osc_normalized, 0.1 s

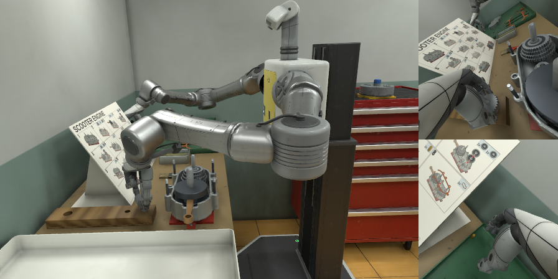R 725 -197 871, 0 0 -100, 96 29 0, 68, tips 12 9 134, 25 93 136, 7 92 135, -11 43 71. L 547 380 851, 0 0 -100, -49 87 0, 39, tips 14 -23 134, 26 -77 135, 6 -78 135, -11 -47 60. Base. Camera 347 1118 1243, 1 -96 -30, -100 0 -4

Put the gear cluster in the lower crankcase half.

[0.000, 0.000, 0.000, 0.000, 0.000, 0.000, -0.30, 0.000, 0.000, 0.000, 0.000, 0.000, 0.000, 0.000, 0.000, 0.000, 0.000, 0.000, 0.000, 0.000, -0.002, 0.063, 0.000, -0.001, -0.029, 0.53, 0.000, 0.000, 0.000, 0.000, 0.000, 0.000, 0.000, 0.000, 0.000, 0.000, 0.000, 0.000, 0.000, 0.000, 0.000]
